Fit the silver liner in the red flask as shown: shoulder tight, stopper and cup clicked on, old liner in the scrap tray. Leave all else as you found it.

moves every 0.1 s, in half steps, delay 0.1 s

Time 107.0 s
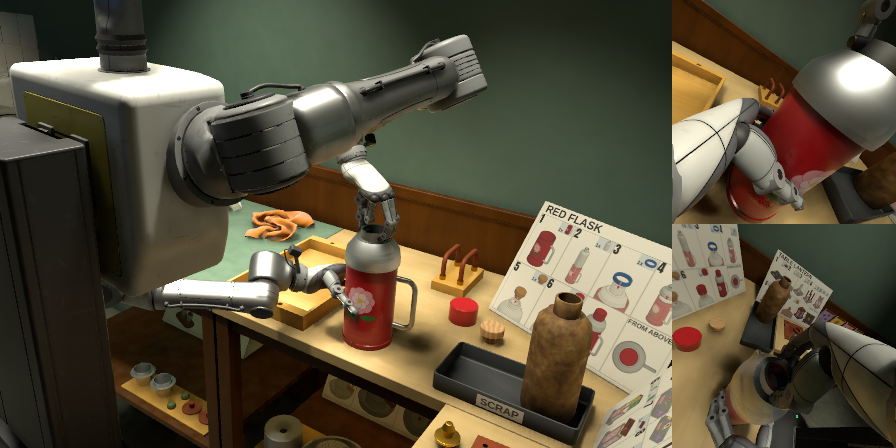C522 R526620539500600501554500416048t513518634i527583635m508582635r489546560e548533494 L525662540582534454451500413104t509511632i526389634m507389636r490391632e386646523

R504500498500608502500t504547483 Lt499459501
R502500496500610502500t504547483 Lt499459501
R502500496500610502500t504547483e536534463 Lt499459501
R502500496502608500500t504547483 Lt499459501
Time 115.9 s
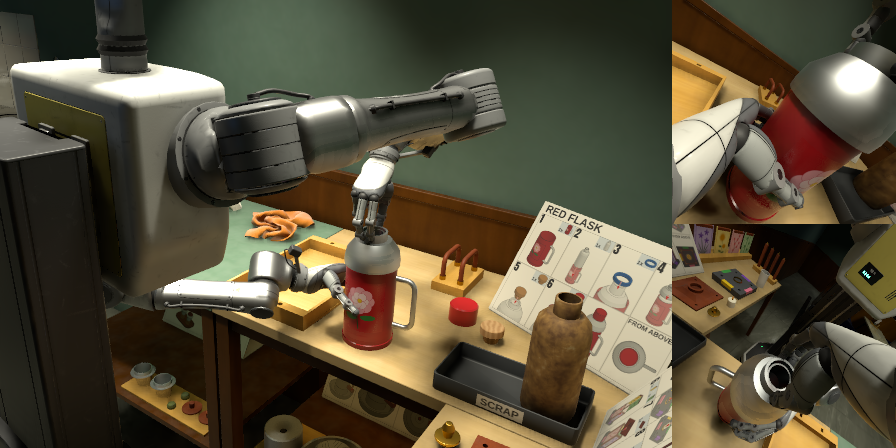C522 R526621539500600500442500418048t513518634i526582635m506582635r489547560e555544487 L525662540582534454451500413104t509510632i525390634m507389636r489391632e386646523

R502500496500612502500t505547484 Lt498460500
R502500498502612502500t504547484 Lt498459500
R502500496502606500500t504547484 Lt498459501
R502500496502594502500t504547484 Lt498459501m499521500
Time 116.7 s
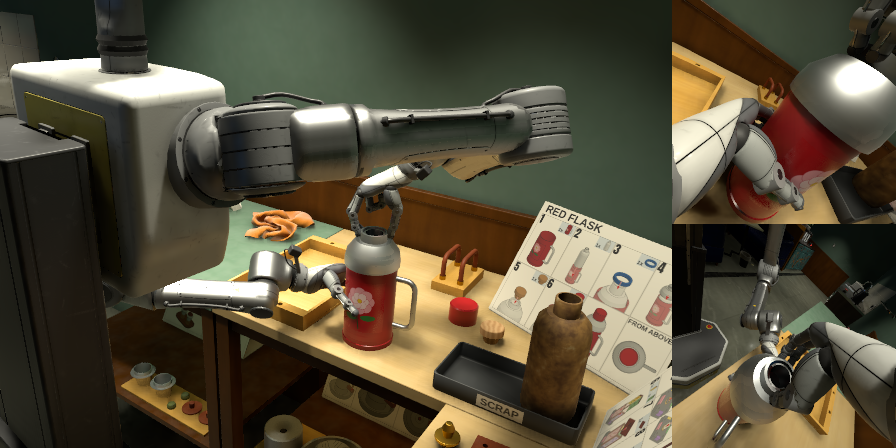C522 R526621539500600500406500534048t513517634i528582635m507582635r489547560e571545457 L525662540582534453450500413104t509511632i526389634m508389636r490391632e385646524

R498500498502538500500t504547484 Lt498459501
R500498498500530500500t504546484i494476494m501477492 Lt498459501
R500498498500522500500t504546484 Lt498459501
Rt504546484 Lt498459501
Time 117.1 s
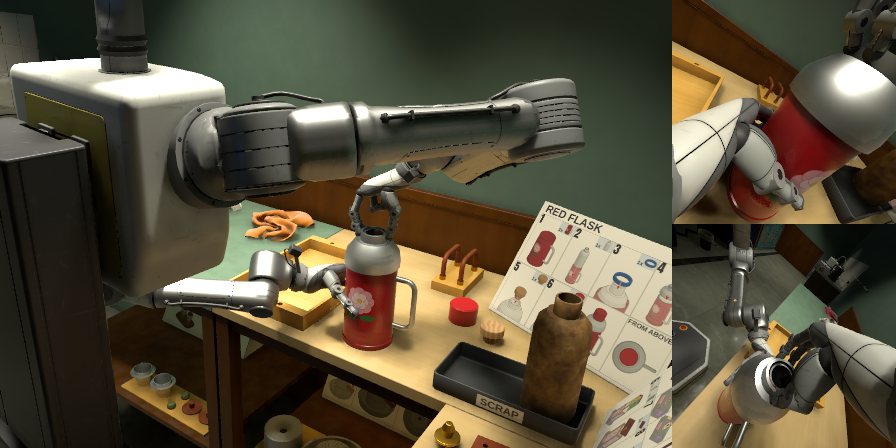C522 R526621539500600500416500554047t513518634i529581635m507583635r489547560e573542452 L525662540581534453450500414104t509511632i526389634m507389636r490391632e385645526

Rt504546484 Lt498459501
Rt505546484 Lt498459501
Rt504545485m499477492 Lt498459501
Rt502522496i496489498m500488497 Lt498459501
Rt500499500i500500501m500499500 Lt499459501
R500500500500508500500i500501500m500501500 Lt499459501
Lt499459501
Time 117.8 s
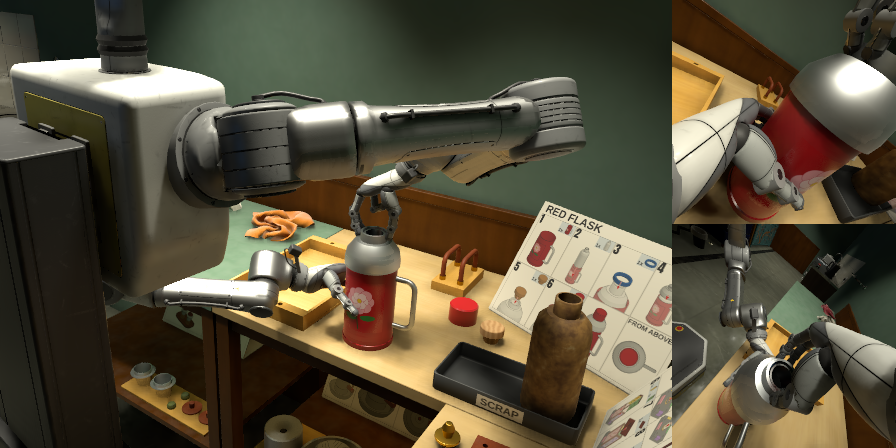C522 R526621539500600500417500556049t513517634i530582636m507584635r489547560e573541451 L525662540581534452449500414104t509511632i526389634m507389636r490391632e385645526

Rt500500499i500500499 Lt499459501
R500498500t500499500i499500500m500501500 Lt499459501
R498484500t499495500i499504500m500504500r500499501 Lt499459501
R498466500500498500500t499493500i498507500m500509500r500498505 Lt499459501
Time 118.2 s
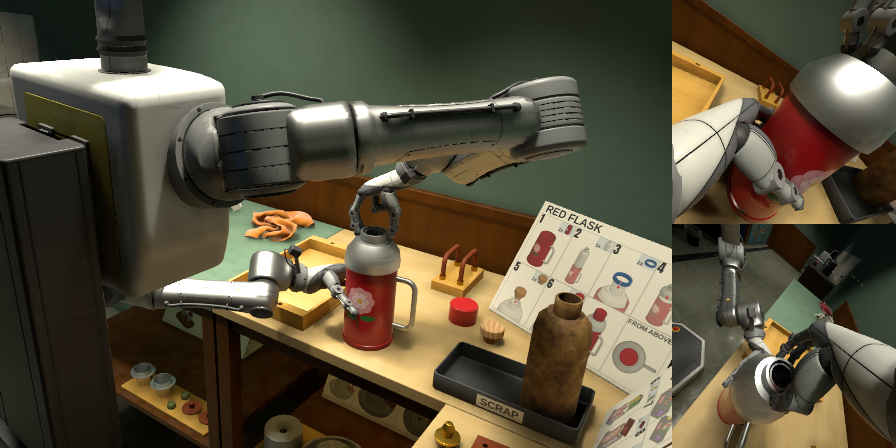C522 R526621539500600500419500558053t513515633i530584635m508586635r489547560e573541451 L525662540582534453451500413104t509511632i526389634m507389636r490391632e386646524

R503452486500482500500t499493500i496511500m499511500r500499505 Lt499459501
R511448467498458500500t499493500i497510500m499511500r500499506 Lt499459501
R522458454496436500500t499492500i498510500m500510500r500499506 Lt499459501
R528474452494420501500t499492500i499507500m500508500 Lt499459501
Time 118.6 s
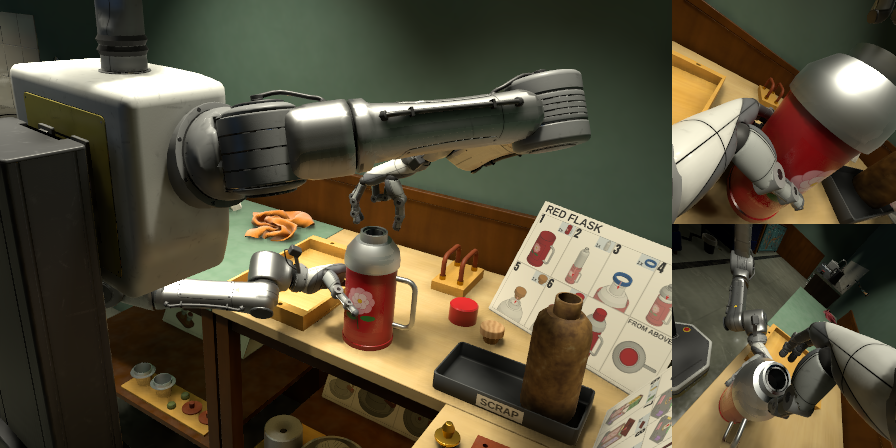C522 R528613536500600500412500547072t512508634i526595636m507597636r489545565e573538449 L525662540582534454451500413104t509511632i526389634m507389636r490391632e386646524

R536492457494414501500t499495500i500504500m500504500r500499504 Lt499459501
R539506467492412499500i500501500m500500499r500499502 Lt499459501
R542518478492412497500m500498500 Lt499459501
R545528488490412497500m500498500 Lt499459501
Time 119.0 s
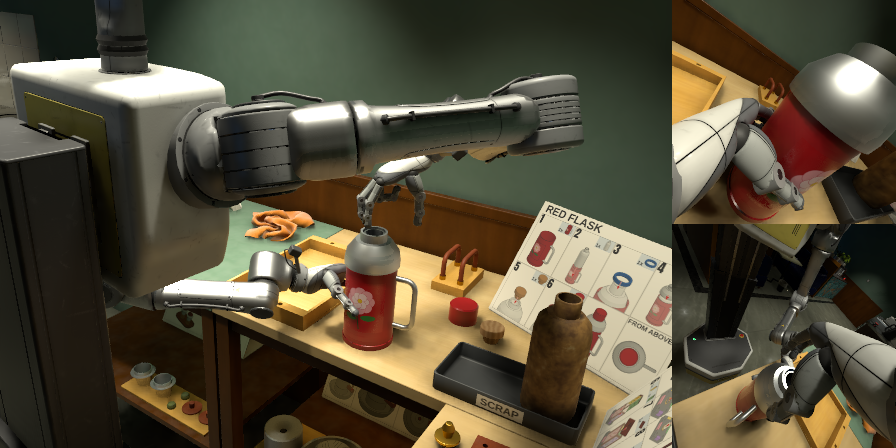C522 R535611527500600497400500490086t510500634i526602636m507604635r489544571e572540454 L525662540582534454451500413104t509511632i526389634m507389636r490391632e385646524

R550540499492414495500 Lt499459501
R554550505493414493500 Lt499459501
R555554509495412493500e458512585 Lt499459501
R555554509495412491500 Lt499459501
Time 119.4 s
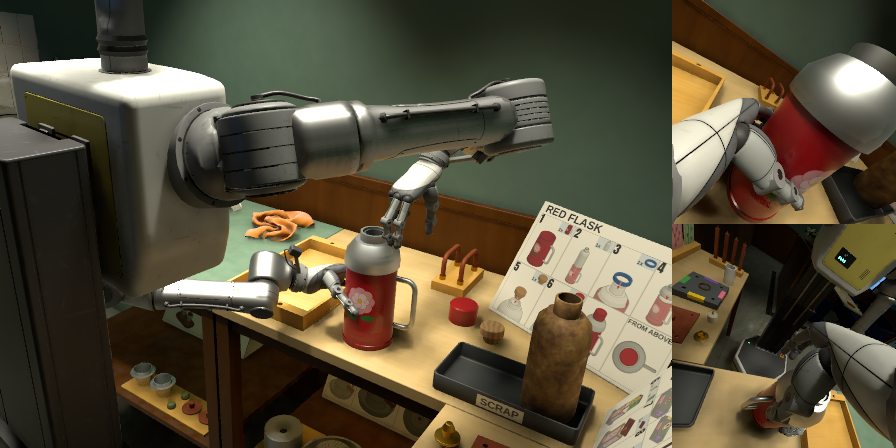C522 R546619526504600495424500434085t510500634i526601636m507602635r489543571e567544469 L525662540582534454451500413104t509511632i526389634m507389636r490391632e386646524

R555552509497412490500 Lt499459501
R555554509497412490500 Lt499459501
R558554507499412492500 Lt499459501
R558554507499412492500 Lt499459501
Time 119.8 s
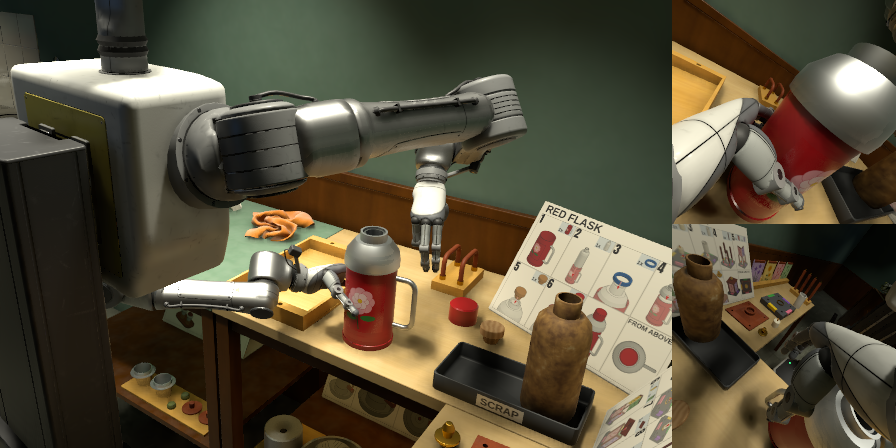C522 R559630528511599498477500403085t510500634i526601636m507602635r489543571e561545480 L525662540582534454451500413104t509511632i526389634m507389636r490391632e386646524

R560554507501412490500 Lt499459501
R558554507503412492500 Lt499459501
R560554507503412492500 Lt499459501
R560554507505412492500 Lt499459501
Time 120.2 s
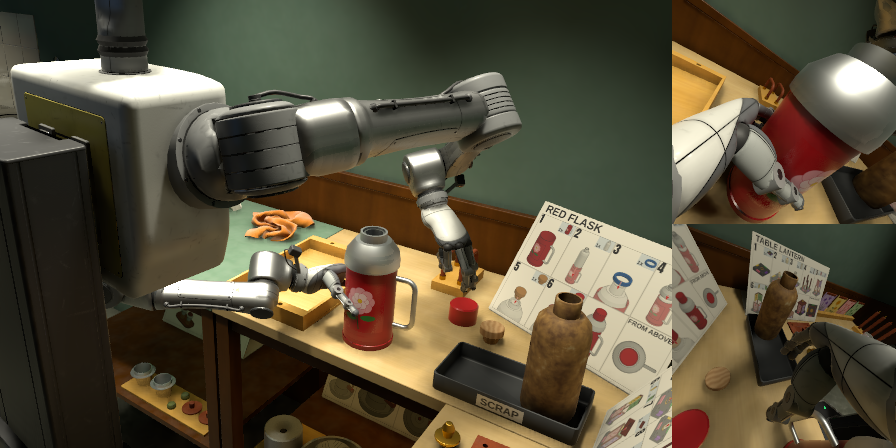C522 R571642530514599506537501407085t510500634i526601636m507602635r489543571e560545481 L525662540582534454451500413104t509511632i526389634m507389636r490391632e386646524

R560554505505412494500 Lt499459501
R560554505507412495500 Lt499459501
R558552505507416495500e521508466 Lt499459501
R554550505506420497500e521512466 Lt499459501
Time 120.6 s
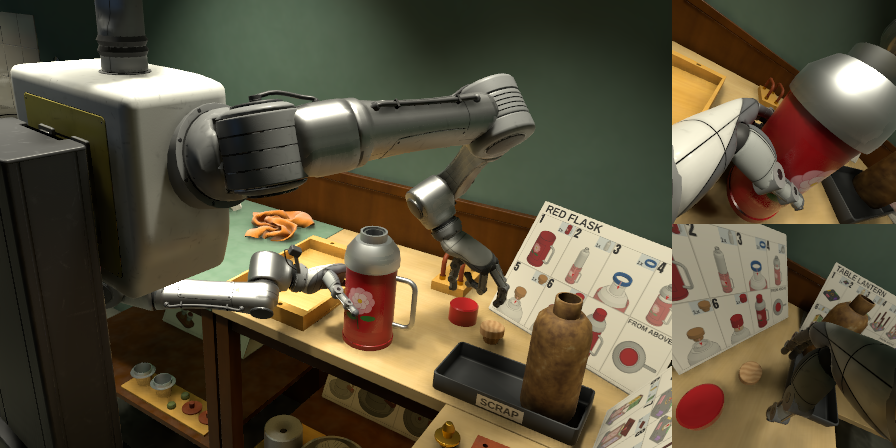C522 R584653532510598517584501446085t510500634i526601636m507602635r489543571e563545475 L525662540582534454451500413104t509511632i526389634m507389636r490391632e386646524

R546540504506432499500 Lt499459501
R538534503504444498500 Lt499459501
R528524503504458498500 Lt499459501
R518516502504472498500 Lt499459501
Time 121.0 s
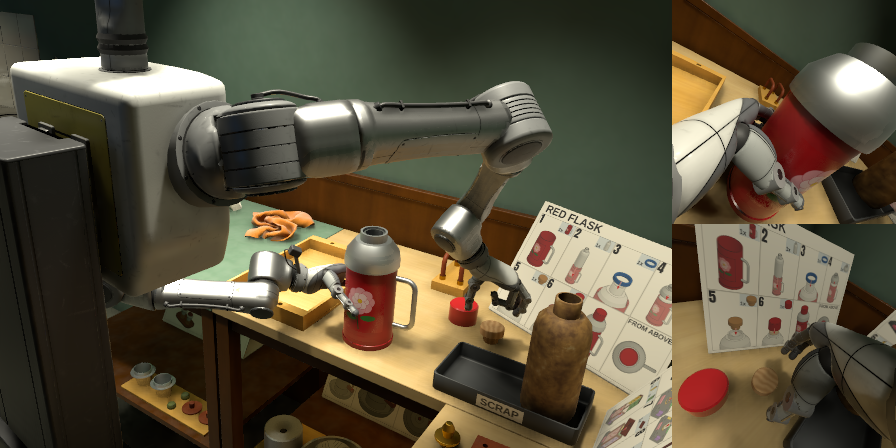C522 R594662534501597523600501492085t510500634i526601636m507602635r489543571e567547468 L525662540582534454451500413104t509511632i526389634m507389636r490391632e386646523

R508508501502484498500 Lt499459501
R502502500502492498500 Lt499459501
Lt499459501
Lt499459501
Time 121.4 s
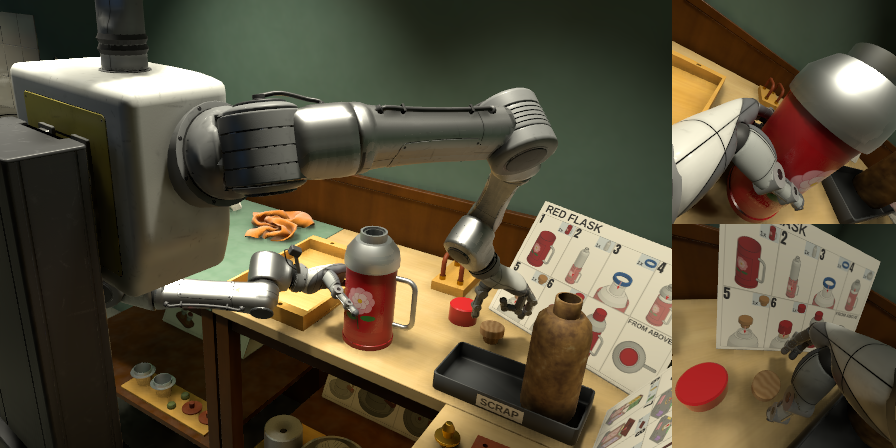C522 R597665534499597524600500506085t510500634i526601636m507602635r489543571e568549466 L525662540582534454451500413104t509511632i526389634m507389636r490391632e386646523

Lt499459501
Lt499459501
Lt500459501
Lt500459501
Rt500501500 Lt500459501
R496512504t501504500i500497500m500496500 Lt500459501
R495534510t501508500i500493500m500493500 Lt500459501
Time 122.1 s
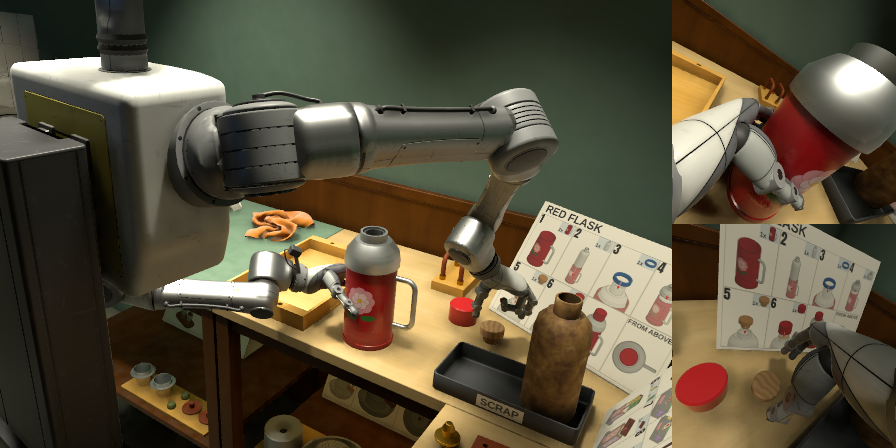C522 R597665534499597525600500507084t510501634i526601636m507602635r489543571e568549466 L525662540582534454451500413104t509511632i525389634m507389636r490391632e386646523

R495548514t502510500i500490500m500490500 Lt500459501
R497550514500500500500t502511500i500489500m500489500 Lt500459501
R497536510t502511500i500489500m500489500 Lt500459501
R498520504t502511501i500489500m500489500 Lt500459501
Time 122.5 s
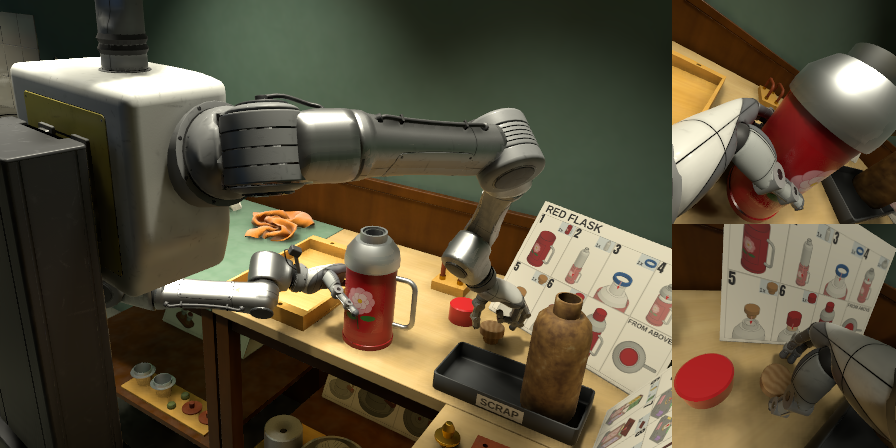C522 R596675537498597524600500507061t512512634i526590636m507590635r489543571e566557469 L525662540582534454451500413104t509511632i526389634m507389636r490391632e386646523

Rt502510501i500489500m500489500 Lt500459501
Rt501505501i500489500m500489500 Lt500459501
R496498500t500508498i499496499m500496498 Lt500459501
Rt502528493i498489497m500490496r500500497 Lt500459501
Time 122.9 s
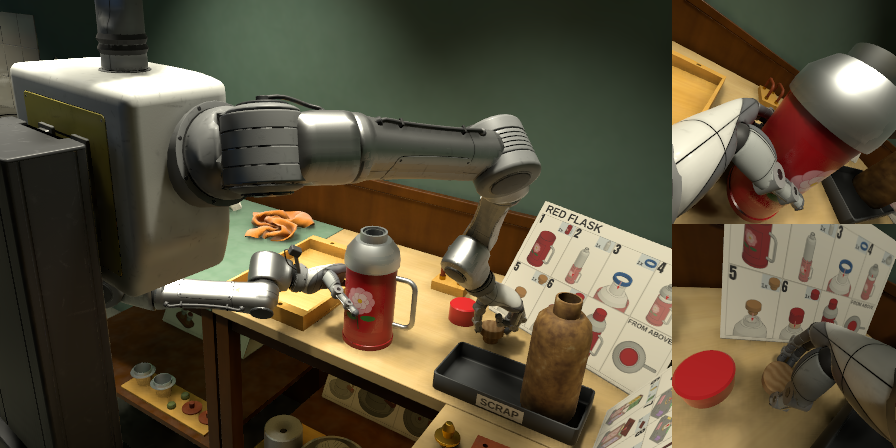C522 R597676537498597524600500507048t513516635i526580636m507580636r489543571e565560470 L525662540582534454451500413104t509511632i525389634m507389636r490391632e386646523

Rt505546484i497483495m499483493 Lt500459501
Rt505546484i498479495m499480493r500500497 Lt500459501
Rt505546483i498474494m499476492r500500497 Lt500459501
Rt505545483i498474493r500500497 Lt500459501
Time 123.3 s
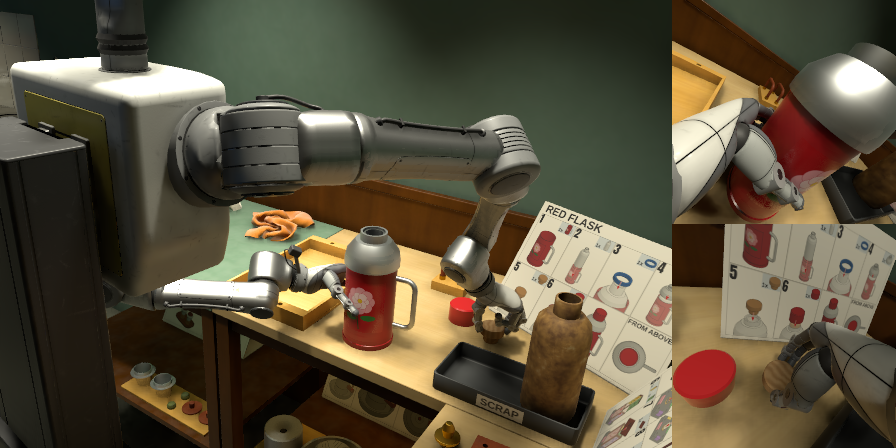C522 R596677537498597524600500507045t514520634i526582635m506582635r489543568e565560470 L525662540582534454451500413104t509511632i525389634m507389636r490391632e386646523

Rt505545483r500500497 Lt500459501
R498482500t505545483r500501497 Lt500459501
R496460500t505545483r500501497 Lt500459501m498521500
R488434499500498500500t505545483m500478492r500501497 Lt500459501
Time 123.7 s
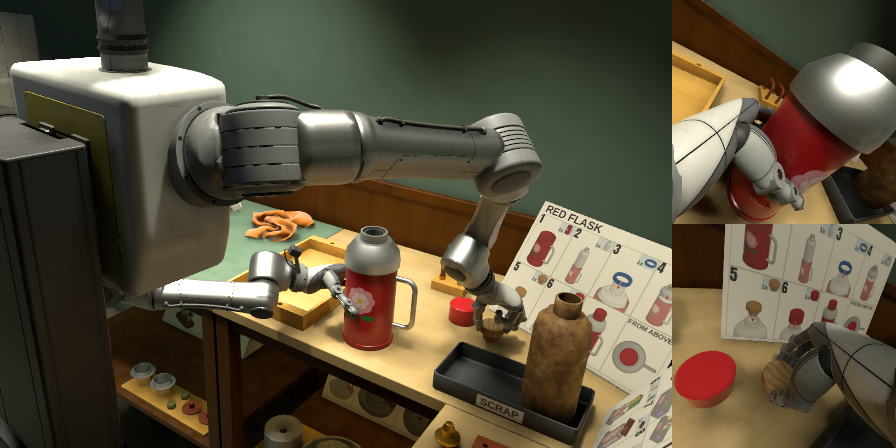C522 R596675537499597525600500507044t514520634i528581635m506580635r489544564e565559470 L525662540582534454451500413104t509511632i525389634m507389636r490391632e386646523

R476414498500494500500t505545483r500501497e511428489 Lt500459501
R458402500500490500500t505545483 Lt500459501
R440402500498486502500t505545483i495474493r500501499 Lt500459501
R430404500498484502500t505545483r500501499 Lt500459501
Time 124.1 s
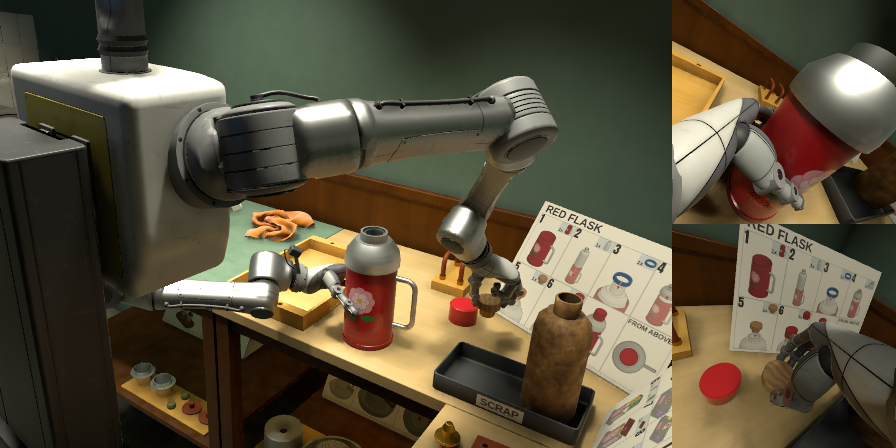C522 R590657538498597525599499512044t514520634i528581635m506580635r489545561e568545467 L525662540582534454451500413104t509511632i525389634m507389636r489391632e385646524

R428406499498482502500t505545483 Lt500459501
R426406501500482500500t505545483 Lt500459501
R426406501500482500500t505545483e489424485 Lt500459501
R426406501498482502500t505545483e485424489 Lt500459501
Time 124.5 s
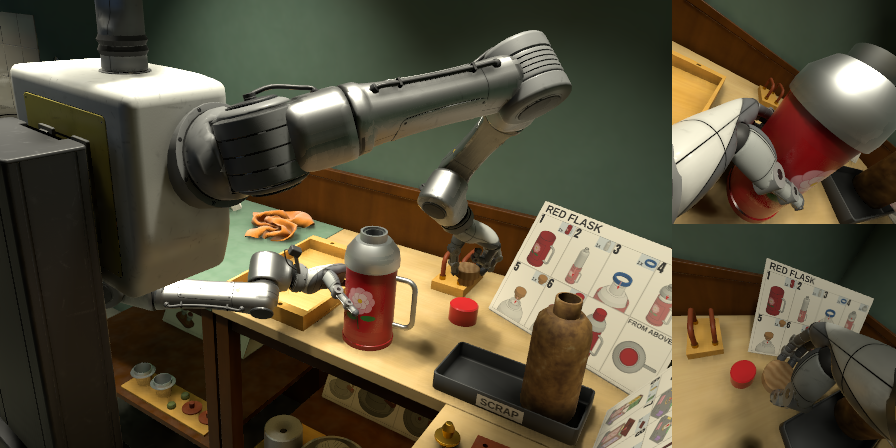C522 R576638538495597524597499524044t514520634i526581636m506580635r489546560e568529462 L525662540582534454451500413104t509511632i525389634m507389636r489391632e386646524

R426406501498482502500t505545483e483428486 Lt500459501
R424408501498482502500t505545483e481432484 Lt500459501
R422408501500482502500t505545483 Lt500459501
R414416500500482502500t504545483 Lt500459501m499521500
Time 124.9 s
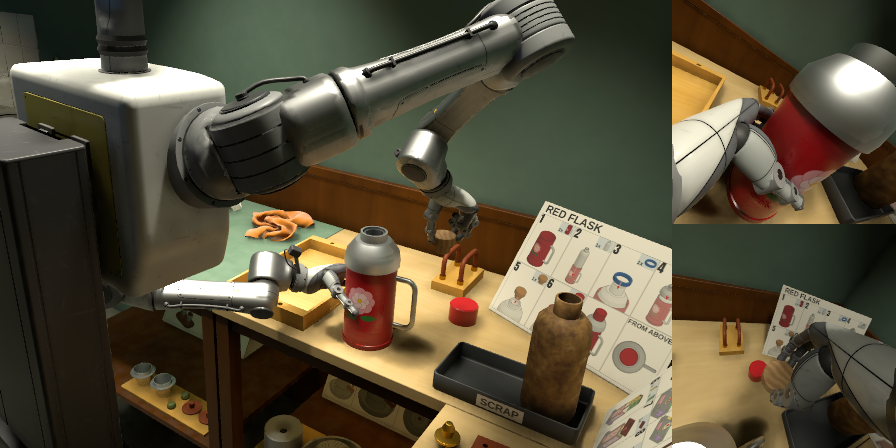C522 R561619538492597523593500536044t514520634i526581636m506580635r489546560e564513459 L525662540582534454451500413104t509511632i525389634m507389636r489391632e386646524

R403432501498480500500t504545483 Lt500459501
R400454501498480500500t504545483 Lt500459501
R397474503500480502500t504545483e475476532 Lt500459501
R407492502500484502500t504545483e478488538 Lt500459501
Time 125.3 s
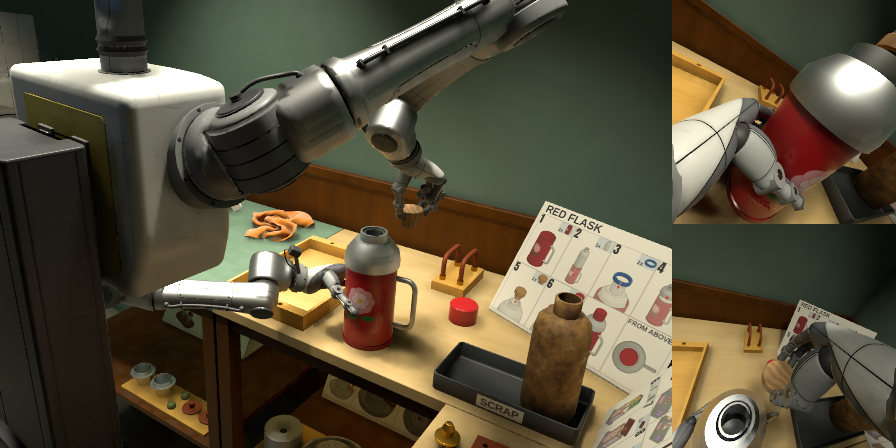C522 R542607538489597522588499548044t514520634i526581635m506580635r489546560e560503458 L525662540582534454451500413104t509511632i525389634m507389636r489391632e386646524

R424504501500488500500t504545483 Lt500459501
R446510501498492500500t504545483 Lt499459501
R464508501500494502500t504545483 Lt499459501
R480504498500496502500t504545483 Lt499459501
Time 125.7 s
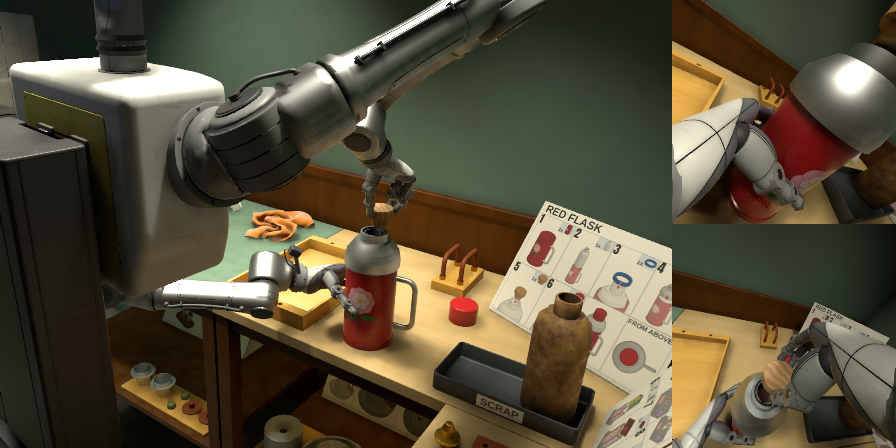C522 R528608539487597520584500555044t514520634i526581635m506580635r489546560e556502466 L525662540582534454451500413104t509511632i525389634m507389636r489391632e386646523

R490502497t504545483 Lt499459501
R494500497t504545483 Lt499459501
Rt504545483m501478493 Lt499459501
Rt504545483 Lt499459501
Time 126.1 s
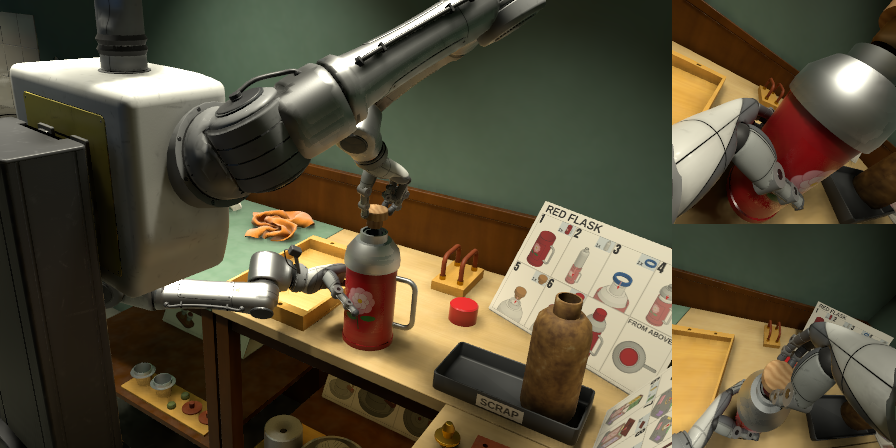C522 R526609539486597520583500556044t514520634i526581635m506580635r489546560e556502467 L525662540582534454451500413104t509511632i525389634m507389636r489391632e386646523

Rt504545483 Lt499459501
Rt504545483 Lt499459501
Rt504545483 Lt499459501
Rt504545483 Lt499459501
R498500498t504545483 Lt499459501
R498502496t504545483 Lt499459501
R498506496t504545483 Lt499459501
